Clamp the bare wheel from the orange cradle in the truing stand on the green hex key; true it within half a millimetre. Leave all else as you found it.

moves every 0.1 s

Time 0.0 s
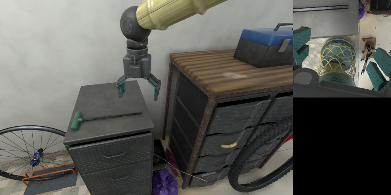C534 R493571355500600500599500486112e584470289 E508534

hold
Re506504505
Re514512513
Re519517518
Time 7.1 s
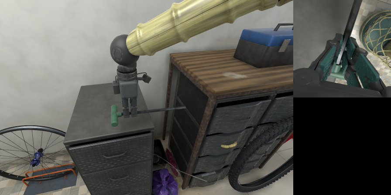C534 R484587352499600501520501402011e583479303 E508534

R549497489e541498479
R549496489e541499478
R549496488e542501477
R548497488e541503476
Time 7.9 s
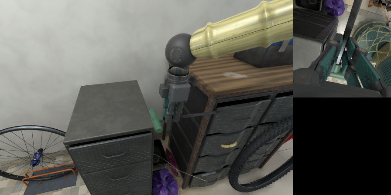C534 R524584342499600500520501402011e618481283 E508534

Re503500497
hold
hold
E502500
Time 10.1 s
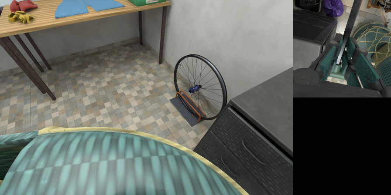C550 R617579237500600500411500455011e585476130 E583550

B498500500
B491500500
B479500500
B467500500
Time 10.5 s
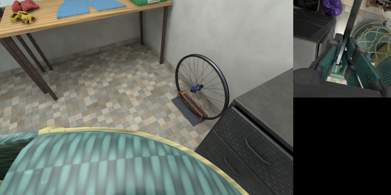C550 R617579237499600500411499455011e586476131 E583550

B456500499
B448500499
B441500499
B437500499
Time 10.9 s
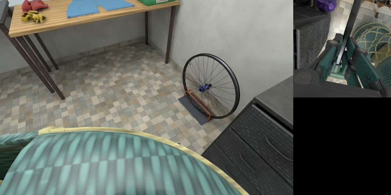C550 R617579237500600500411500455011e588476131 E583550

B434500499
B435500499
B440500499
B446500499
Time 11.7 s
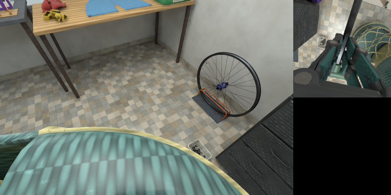C550 R617579237500600500411500455011e586476131 E583550

B497500502
B501500507
B502500514
B502500521
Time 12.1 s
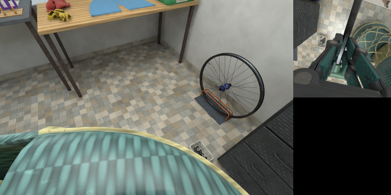C550 R617579237500600500411500455011e584476130 E583550

B502500528
R500499501 B502500534
B503500539
B503500544
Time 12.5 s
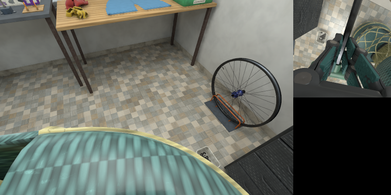C550 R617579237500600500411500455011e583476129 E583550

B503500551
B503500556
B504500561
R500499501 B504500565
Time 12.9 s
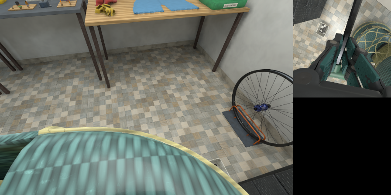C550 R617579237500600500411500455011e582476128 E583550

B504500570
B505500573
R499499501 B505500576
R500500501 B505500579
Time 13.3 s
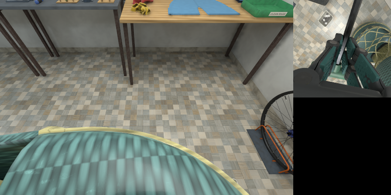C550 R617579238500600500411500455011e581476128 E583550

B505500582
B505500583
B505500584
B505500585
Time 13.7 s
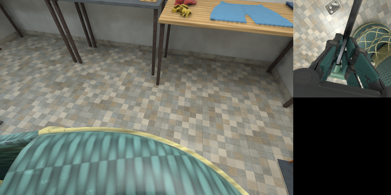C550 R617579238500600500411500455011e581476128 E583550

B506500586
B506500587
B505500586
B505500585
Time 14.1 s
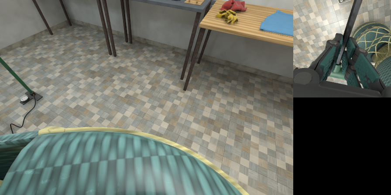C550 R617579238500600500411500455011e585476131 E583550

B505500583
B505500582
B505500580
B505500576
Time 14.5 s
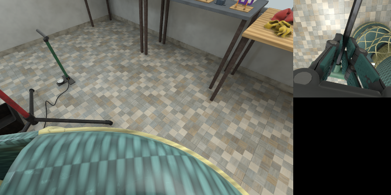C550 R617579238500600500411500455011e582476128 E583550

B505500573
B505500568
B504500565
B504500560
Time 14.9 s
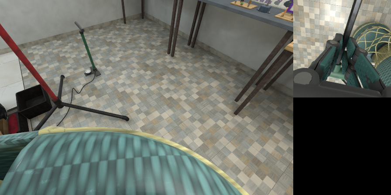C550 R617579238500600500411500455011e582476129 E583550

B504500555
B503500549
B503500543
R499498499 B503500539
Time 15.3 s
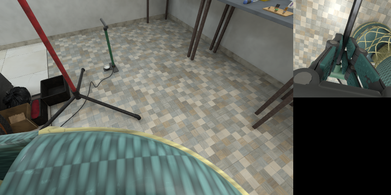C550 R617579238500600500411500455011e583476130 E583550

B502500532
B502500526
B501500520
B501500514
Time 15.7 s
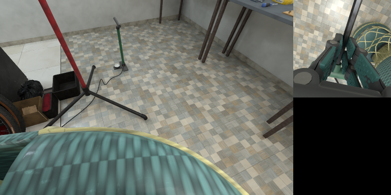C550 R617579237500600500411500455011e584476130 E583550

R499500499
B502500501
R500499499 B506500500
B512500500
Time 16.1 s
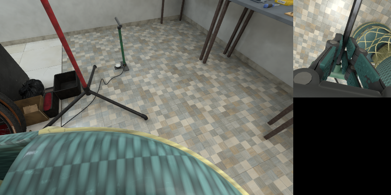C550 R617579237500600500411500455011e584476130 E583550

B519500501
B525500502
B531500502
B537500503
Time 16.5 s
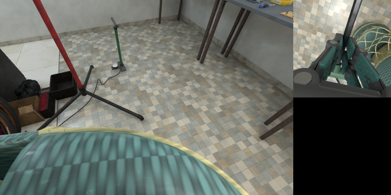C550 R617579237500600500411500455011e583476130 E583550

B542500503
B547500502
B552500502
B557500502
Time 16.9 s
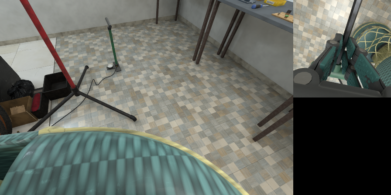C550 R617579237500600500411500455011e582476130 E583550

B561500502
B564500502
B567500502
B570500502
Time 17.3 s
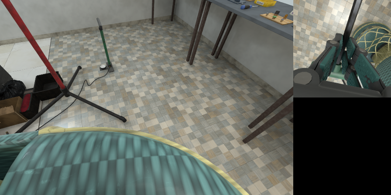C550 R617579237500600500411500455011e581476130 E583550

B572500502
B573500502
B575500502
B575500502
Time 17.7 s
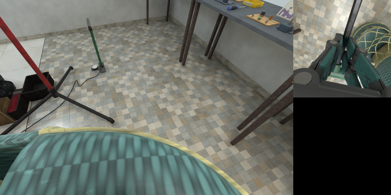C550 R617579237500600500411500455011e581476130 E583550

B575500502
B573500502
B573500502
B571500502
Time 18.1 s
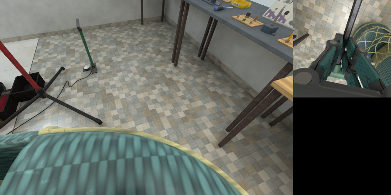C550 R617579237500600500411500455011e581476130 E583550

B569500502
B566500502
B562500502
B558500502
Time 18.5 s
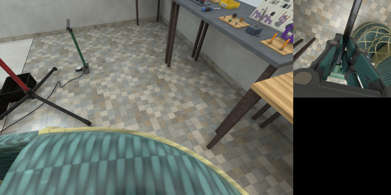C550 R617579237500600500411500455011e584476130 E583550

B554500502
B549500501
B544500501
B539500501
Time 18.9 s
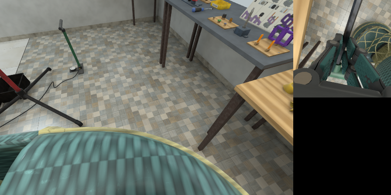C550 R617579237500600500411500455011e582476130 E583550

B534500501
B528500501
B522500501
B515500500
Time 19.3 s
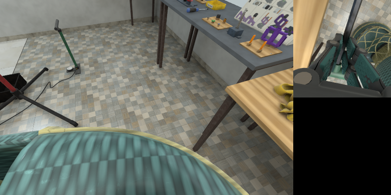C550 R617579237500600500411500455011e584476130 E583550

B509500499
hold
B501500495
B501500489
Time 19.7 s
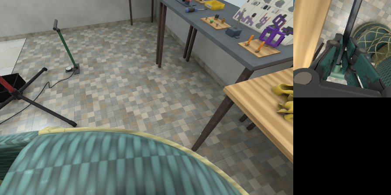C550 R617579237500600500411500455011e585476131 E583550

B502500482
B503500477
B504500471
B505500466
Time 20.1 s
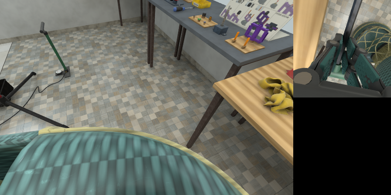C550 R617579237500600500411500455011e586476132 E583550

R500499499 B506500461
B507500455
B508500450
B509500445
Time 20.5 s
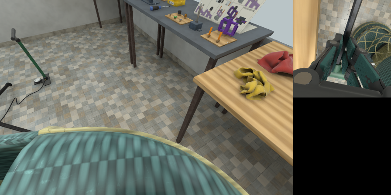C550 R617579237500600500411500455011e586476132 E583550

B509500440
B510500436
B511500431
B511500428
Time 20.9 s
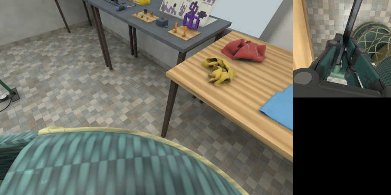C550 R617579237500600500411500455011e587476133 E583550

R499499499 B512499424
B512499422
R500499500 B512499420
R500499500499501499500 B513499419
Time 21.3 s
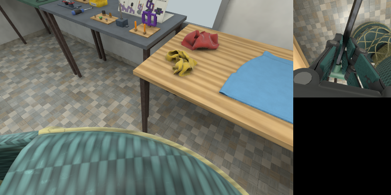C550 R617579237500600500411500455011e587476133 E583550

B514499415
B514499414
B513499414
B513499413
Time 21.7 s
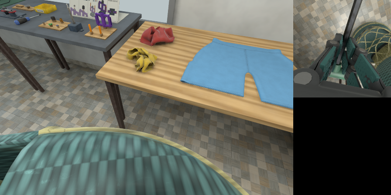C550 R617579236500600500410500456011e586475133 E583550

B514499414
B514499415
B513499415
B513499416
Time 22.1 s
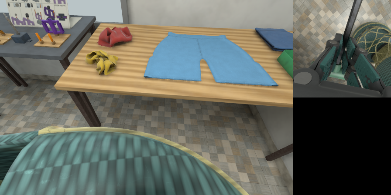C550 R617579236500600500410500456011e586475133 E583550

B513499418
B513499420
B512499423
R499499501 B511499426
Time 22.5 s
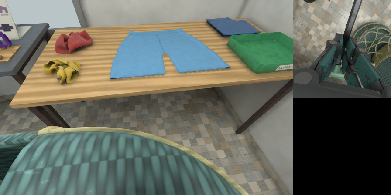C550 R617579236500600500410500456011e586475133 E583550

B511499430
B511499434
B510499438
B509499442
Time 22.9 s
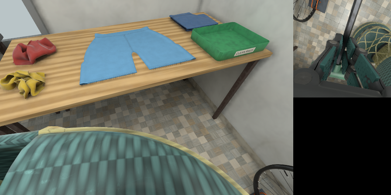C550 R617579237500600500410500456011e586475133 E583550

B508499447
R500499501 B507499452
B507499457
B506499463
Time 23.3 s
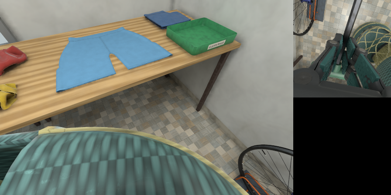C550 R617579237500600500410500456011e585475132 E583550

R500499501 B505499469
B504499474
B503499480
R500499501500499500500 B502499486
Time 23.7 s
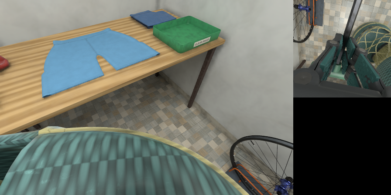C550 R617579237500600500410500455011e584475131 E583550

B501500493
hold
hold
hold
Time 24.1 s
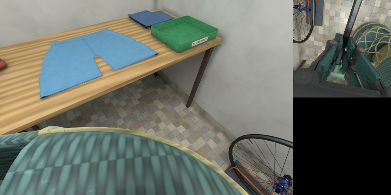C550 R617579237500600500411500455011e584475130 E583550

R500501500
R500505500e500506500
R500510500e499512499
R500515500e499517500
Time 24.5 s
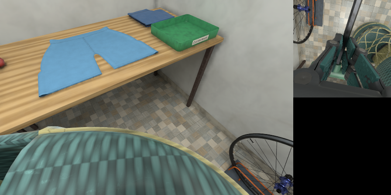C550 R618579237500600500411500455011e584475130 E583550

R500519500e499519500
R499523501e500521501
R499526501e501521502
R500525500e500521502
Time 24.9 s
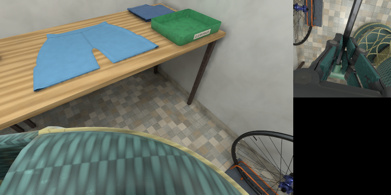C550 R617580237500600500411500455011e585475131 E583550

R500523500e499521501
R500521500e499522500
R500521500e499521500
R500521500e499521500
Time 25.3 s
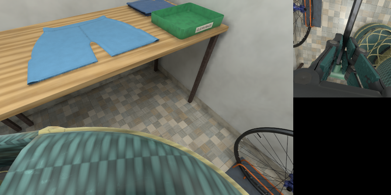C550 R617580237500600500411500455011e585475131 E583550

R499521500e499521500
R500521501e499521500
R500521501e499521501
R500522500e499521500
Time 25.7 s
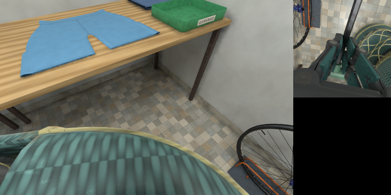C550 R617580237500600500411500455011e585475131 E583550

R500520500e499521500
R500520500e499521500
R500521500e499521500
R499522500e499521500
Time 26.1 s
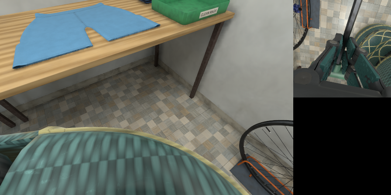C550 R617580237500600500411500455011e585475131 E583550

R499522500e500521500
R500520501e499520500
R500520501e499520501
R500521500e499521500
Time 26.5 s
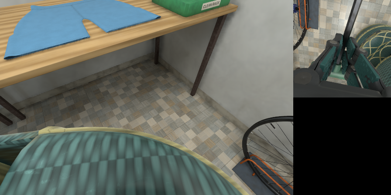C550 R617580237500600500411500455011e585476131 E583550

R500521500e499521500
R500520500e499521500
R500516500e498520499
R500512500e497518498
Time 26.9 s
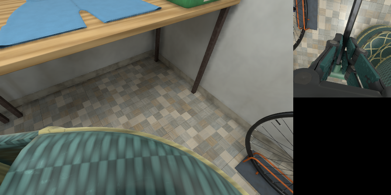C550 R617579237500600500411500455011e585475130 E583550

R500508500e498512499
Re499504501
hold
hold
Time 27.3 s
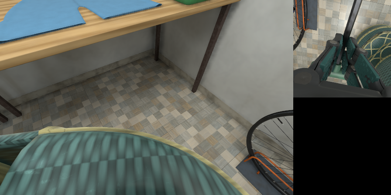C550 R618578237500600500411500455011e584476130 E583550

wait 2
E499500
E487499
E463496
E432493
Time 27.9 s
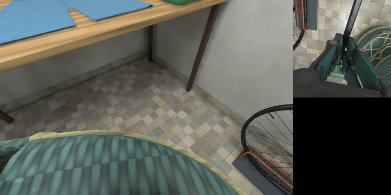C549 R617579247500600500415500448011e592476137 E578549

E400490
E373487
E354485
E345484
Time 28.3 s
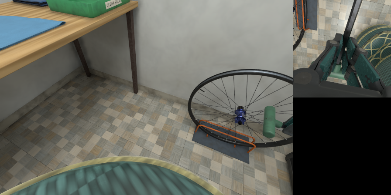C546 R592580303500600500454500411011e627477197 E548546

E347484
E361485
E383487
E414491
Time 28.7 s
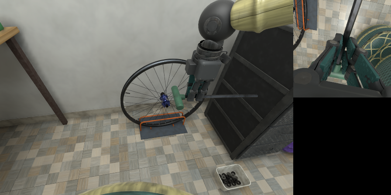C543 R536581341500600500510500401011e624478271 E514543

E448495
hold
hold
hold
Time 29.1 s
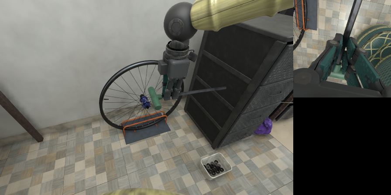C542 R521581344500600500523500403011e617478287 E507542

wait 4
R500500500
R501503502500499499500
R502507505500498499500
R503511508500496498500
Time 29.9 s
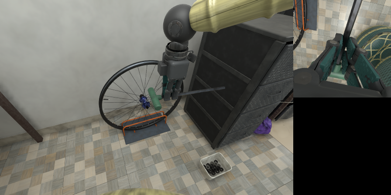C542 R522583345500600500524500403011e617479288 E507542

R505515510500495498500e501509514
R506519512501494498500e502512517
R507523515501493497500e500513519
R507527516500491496500e498515522
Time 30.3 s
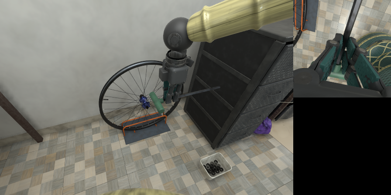C542 R524591351503600501533500406011e617484295 E507542

R508532518500489496500e497517524
R509537519501487496500e497518525
R510542520502485495500e496520526
R510547521502482495500e494523528
